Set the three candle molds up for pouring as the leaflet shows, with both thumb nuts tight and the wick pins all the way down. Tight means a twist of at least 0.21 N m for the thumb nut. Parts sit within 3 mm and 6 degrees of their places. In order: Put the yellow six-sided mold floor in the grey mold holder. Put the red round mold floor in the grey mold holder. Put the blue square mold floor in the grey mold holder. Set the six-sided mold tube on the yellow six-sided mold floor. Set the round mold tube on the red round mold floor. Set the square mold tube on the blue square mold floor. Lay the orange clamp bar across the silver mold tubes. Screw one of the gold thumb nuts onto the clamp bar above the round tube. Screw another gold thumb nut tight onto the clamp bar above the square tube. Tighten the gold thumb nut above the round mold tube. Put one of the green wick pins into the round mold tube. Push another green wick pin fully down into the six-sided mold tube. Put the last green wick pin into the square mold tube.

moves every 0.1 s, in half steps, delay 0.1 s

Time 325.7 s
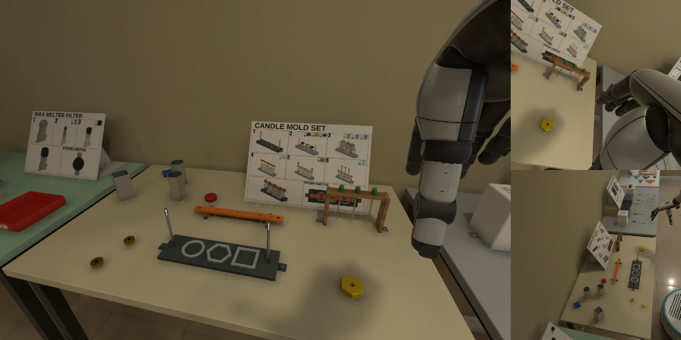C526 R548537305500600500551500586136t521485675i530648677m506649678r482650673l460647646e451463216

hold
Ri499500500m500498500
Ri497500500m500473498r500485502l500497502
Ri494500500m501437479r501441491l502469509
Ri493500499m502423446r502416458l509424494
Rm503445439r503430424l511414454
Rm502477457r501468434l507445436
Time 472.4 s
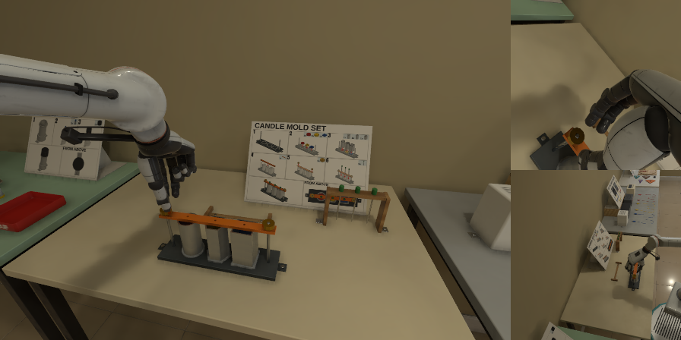C526 R442583373502600499481502598037t521537677i534595678m509596678r486557594l470555584e409498251

R493536501
R498520499501500503500
R501506498
hold
hold
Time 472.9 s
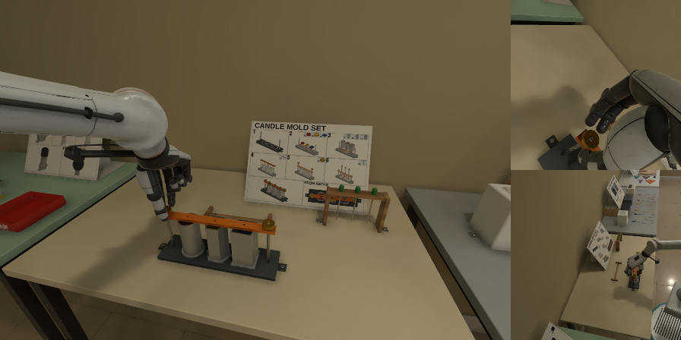C526 R441588373501600500479501598037t521537677i534595678m509596678r486557594l470555584e409498252

Rt500506500i500494500m500495500
Rt500511500i500488500m500490500
R502502501t500508500i500495500m500492500
Rt501509497i499495498m500497498r500500498l501501499
R501500498t502522493i498492496m500494496r500500496l501501497
R501500498500502500500t504534487i497485494m499488494r500500496l501501496
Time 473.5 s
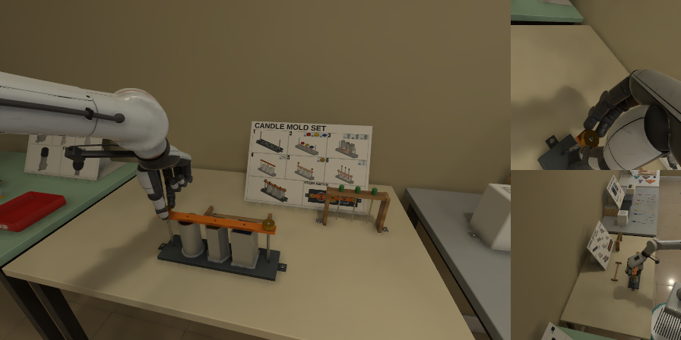C526 R441588373501600500479501598023t521544677i534587678m509588677r486557593l470556584e409498252

R502498501500518500500t504534487i497484494m499486494r500500496l501501496
R501498503500536500500t504534487i497483494m499485494r500500496l501501496
R502498501501544498500r500500496
R502498501501544498500t506534487r500501496l500501497
R502498501501544498500r499501496l500500497
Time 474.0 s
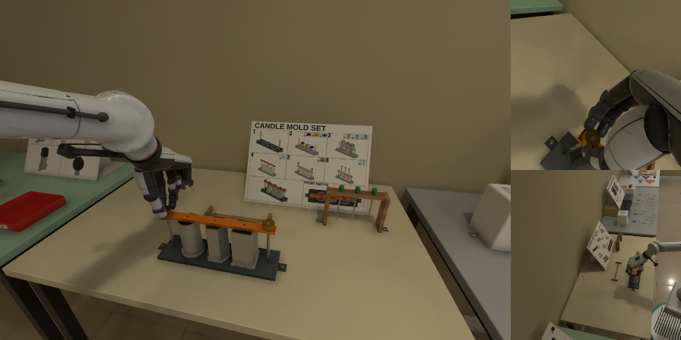C526 R441588373500600499506501600019t518547676i534586677m508588677r486557586l470557578e409499245

R504498502501542498500
R504498502501540498500t511533487r499501496l500501497
R502498501499542497500
R503498499498544499500
R504498500498548499500t512533488r500502499l500501498
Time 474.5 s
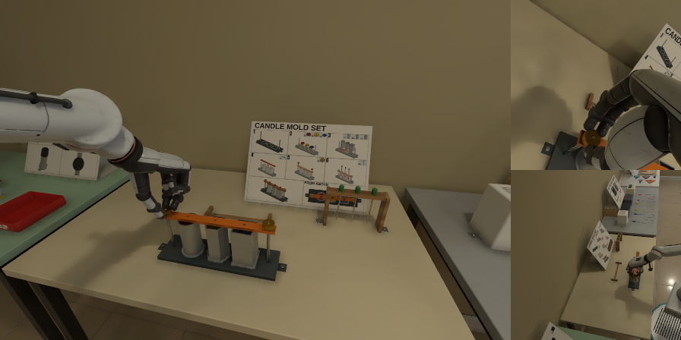C526 R441588373500600500544500590018t516547675i534586677m508588677r486558581l469559574e413500242

R504498500498552499500
R503498499499558497500
R503498499499568497500t513534487r500502499
R503498499498578499500
R502498501497584501500
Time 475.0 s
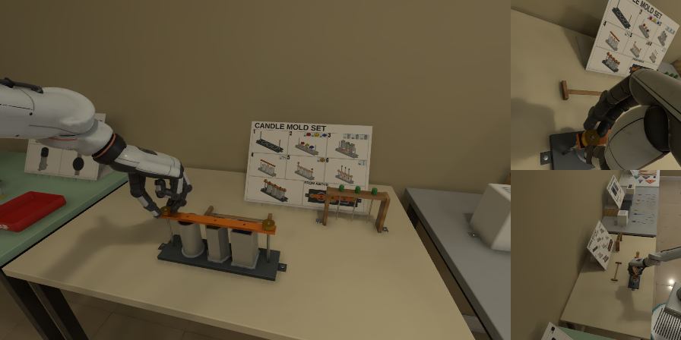C526 R441588373500600501585500553017t516547675i534586677m508586676r486561580l469559572e418497253

R502498501496584500500
R503498499496584500500t516534487i496483494
R502498501497586501500
R500500504497586501500t519534487i496482494m500491496
R500502504496580503500t521532488m500493497
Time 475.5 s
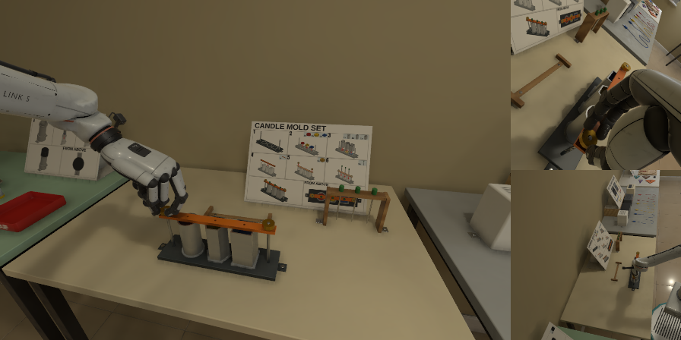C526 R441587372500600501597500476013t512550674i534587677m508581675r486561579l469559572e417496278

R501502507496554503500t513528490i497484495m500493497
Ri497482495m500491497
Rt510519494i497484495m500492497
R503510504t510517494i497485495
R503510504500500500500t510515495i497486495m500494497
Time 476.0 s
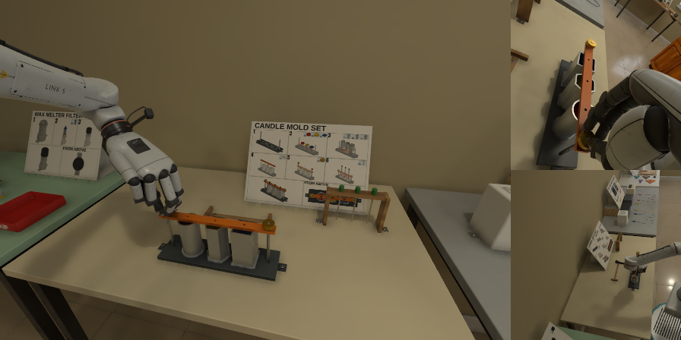C526 R441586372500600500585500447003t513558672i534585678m508581675r486561579l469559572e417497286

Rt510508498i498491497m500498499r499499502l501499502
R500508504501498498500t509493502i499502499m501507501r500496505l501499505
Rt508481504i500509500m501514503r500499509l502496509
Rt508478505i500510500m501515503r500498511l501498507
Rt510475505i500509500r500499508l500499503
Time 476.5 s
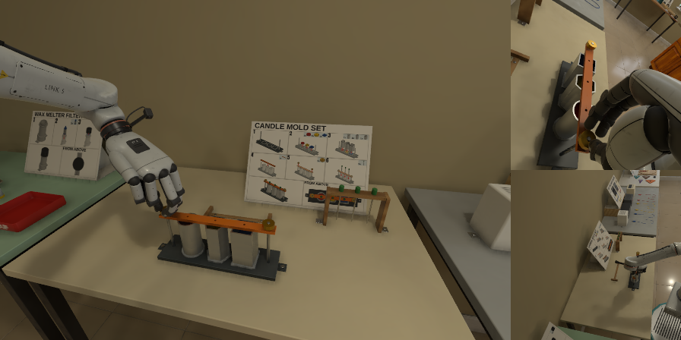C526 R441586373501600500585499447021t516550674i534593678m509593678r486558589l470556580e417497286

R500510500497496501500t509478504i500503500m500503500l500500502
R499502497500460500500t502494501r500500502l500500502
R500498496502420501500t499503500m500499500l501499503
R501496494502402501500t497506499r500500501
R500498496502398501500l500500502
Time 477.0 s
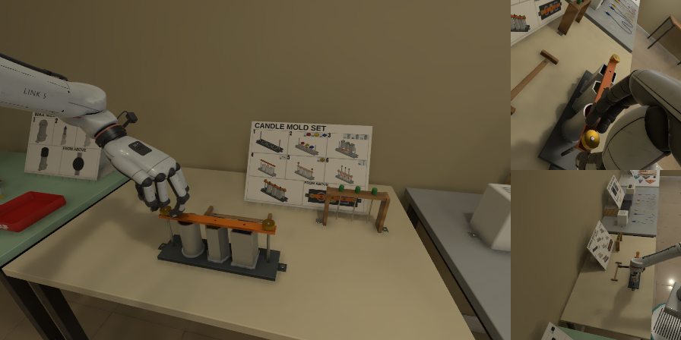C526 R441588373500600499600500494039t522535677i534596678m509596678r486557594l470555583e417496272

R499498497503396499500
R499498497503400499500t500501500l500500501
R500496496504414500500
R502496496504428502500
R502496496504438502500
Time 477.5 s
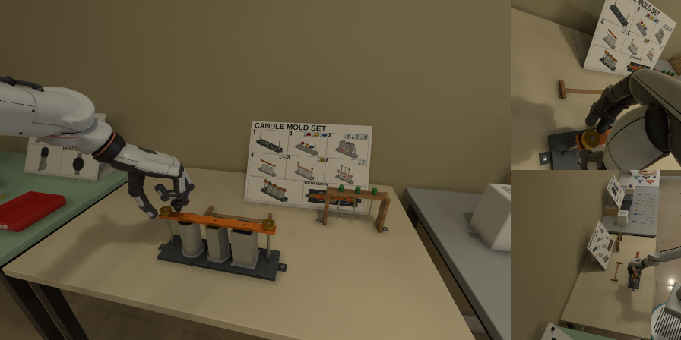C526 R441588373501600499569501572037t521537677i534596678m509596678r486557594l469555585e417499246

R501498498504446502500
R503496499504454500500
R503496499504456502500
R503498499502458501500
R503498499502460501500
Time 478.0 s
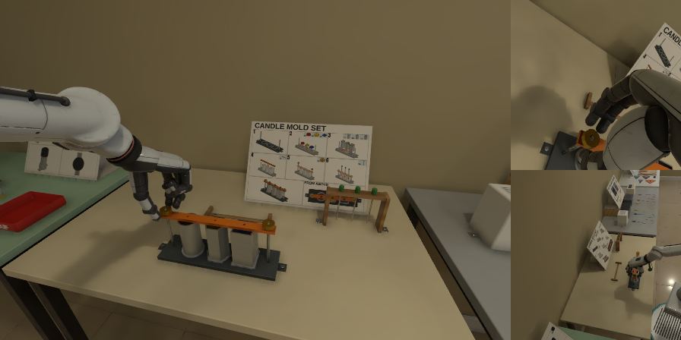C526 R441588373501600499530500595037t521537677i534596678m509596678r486557594l469555585e411500243

R503498499504460502500
R502498501504460502500
R502498501501460503500
R502498501501458503500
R502498501502454501500
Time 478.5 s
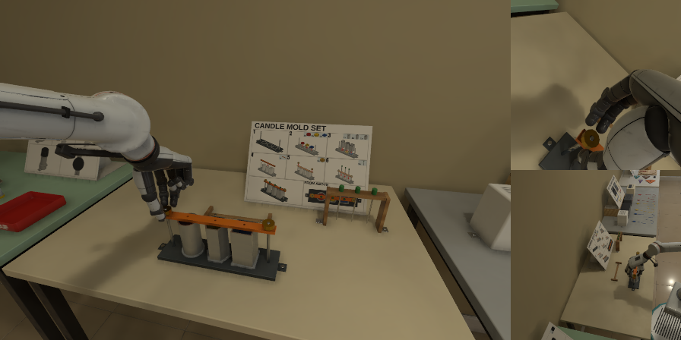C526 R441588373501600500492500600037t521537677i534596678m509596678r486557594l469555585e408499249

R502496501502448501500
R500498500501444503500
R502498501501456503500
hold
R501498498499496502500
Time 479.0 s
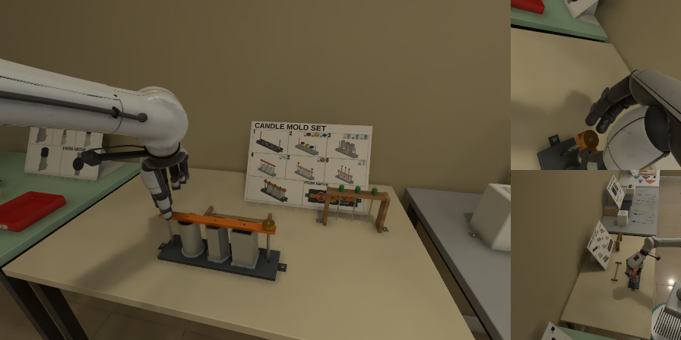C526 R441588373501600501454499589037t521537677i534596678m509596678r486557594l469555585e412496259

hold
hold
R502502501t500505500i500495500m500494500
R502504501498500499500t500511500i500489500m500488500
Rt500512500i500488500m500489500
Rt500503499i499499500m500499499r500500499
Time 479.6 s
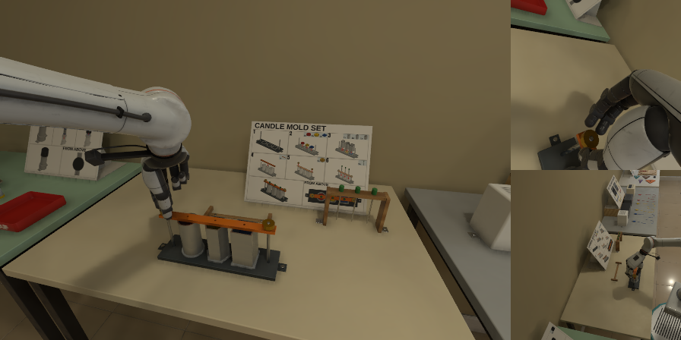C526 R441588373501600500454500589024t521543677i534588678m509587678r486557594l469555585e412496260

Rt501514495i498498498m499496496r500500497l501501497
R501500498500504500500t503527490i498491496m499490494r500500496l501501496
R500500500500524500500t504533488i498486495m499486494r500500496
R500498500500544500500t504532488i498486495r500500496l501501496
R498498499500550500500t505534487i497484495m499485494r500500496
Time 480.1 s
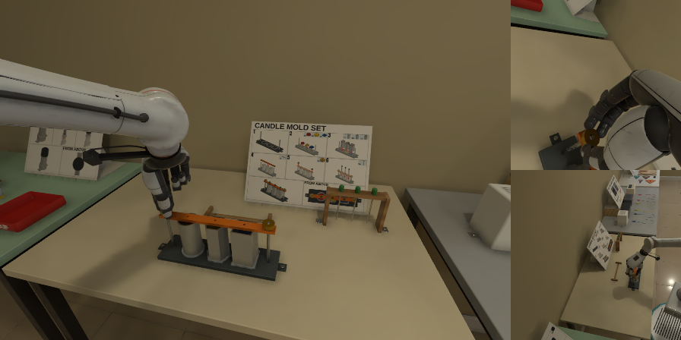C526 R442589373500600499465501594019t519546676i534587677m508586676r486557590l470556581e410497255

R500498500500550500500r500500496l501501497
R500498500501548498500t510533488r500501496l500501497
R500498500501542498500t512533488r500501496l500501497
R500496500501526498500
Rt514533487m500484493r499501496l500501497
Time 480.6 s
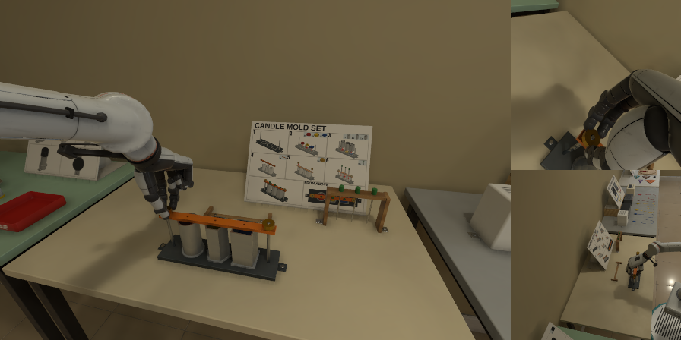C526 R441588373499600499506501600018t514547675i534586677m508586677r486558584l470558575e409499246

hold
Rt515533487i497485494r499502498
R500498500500502500500
R500498500500514500500t516533487r500502499l500500499
R500498500500526500500
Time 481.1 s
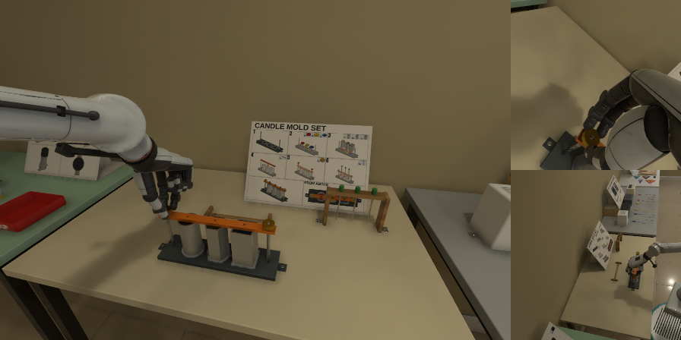C526 R441588373500600499510501600017t515547675i535586677m508586677r486560580l469559573e409499245

R499498502500532500500
R499498502500532500500
R501498503501520498500t517533487i495484494
hold
Rt519533487
